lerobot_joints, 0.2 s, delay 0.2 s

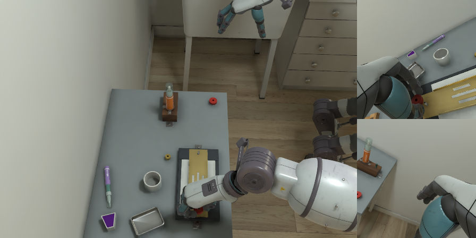R joints 144 27 -85 125 74 -97 96, 597 65 177, 0 0 -100, 100 0 0, 119, tips 21 -14 152, 30 130 154, 6 130 155. L joints 94 99 -56 106 74 -59 36, 633 682 68, 1 0 -100, -93 -37 -1, 18, tips 22 -40 153, 34 -79 154, 9 -78 154. Torso joints 280. Base. Camera 608 1097 1054, 12 -57 -81, -98 -20 0
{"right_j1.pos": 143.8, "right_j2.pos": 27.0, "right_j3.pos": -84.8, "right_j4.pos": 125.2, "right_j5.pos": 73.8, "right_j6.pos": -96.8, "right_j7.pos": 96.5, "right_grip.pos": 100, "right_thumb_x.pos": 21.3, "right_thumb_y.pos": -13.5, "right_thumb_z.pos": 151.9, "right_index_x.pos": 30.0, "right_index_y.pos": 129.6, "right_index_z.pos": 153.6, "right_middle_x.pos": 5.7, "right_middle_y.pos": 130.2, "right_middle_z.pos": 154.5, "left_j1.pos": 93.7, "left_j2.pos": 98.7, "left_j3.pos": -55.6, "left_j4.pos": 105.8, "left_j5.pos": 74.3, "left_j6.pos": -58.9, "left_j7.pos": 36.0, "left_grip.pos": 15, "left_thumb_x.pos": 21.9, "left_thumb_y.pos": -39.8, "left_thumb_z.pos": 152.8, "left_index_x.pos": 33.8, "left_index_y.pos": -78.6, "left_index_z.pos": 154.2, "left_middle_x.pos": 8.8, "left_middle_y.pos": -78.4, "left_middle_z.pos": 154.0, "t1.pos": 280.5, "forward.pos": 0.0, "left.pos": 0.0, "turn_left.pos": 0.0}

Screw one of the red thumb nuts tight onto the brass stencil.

{"right_j1.pos": 143.8, "right_j2.pos": 27.0, "right_j3.pos": -84.8, "right_j4.pos": 125.2, "right_j5.pos": 73.8, "right_j6.pos": -96.8, "right_j7.pos": 96.5, "right_grip.pos": 100, "right_thumb_x.pos": 21.2, "right_thumb_y.pos": -13.5, "right_thumb_z.pos": 151.9, "right_index_x.pos": 30.0, "right_index_y.pos": 129.5, "right_index_z.pos": 153.6, "right_middle_x.pos": 5.7, "right_middle_y.pos": 130.2, "right_middle_z.pos": 154.5, "left_j1.pos": 93.3, "left_j2.pos": 98.4, "left_j3.pos": -55.7, "left_j4.pos": 106.7, "left_j5.pos": 73.2, "left_j6.pos": -58.8, "left_j7.pos": 37.6, "left_grip.pos": 3, "left_thumb_x.pos": 23.2, "left_thumb_y.pos": -51.9, "left_thumb_z.pos": 149.4, "left_index_x.pos": 32.9, "left_index_y.pos": -72.7, "left_index_z.pos": 152.5, "left_middle_x.pos": 9.1, "left_middle_y.pos": -72.8, "left_middle_z.pos": 152.2, "t1.pos": 280.5, "forward.pos": 0.0, "left.pos": 0.0, "turn_left.pos": 0.0}
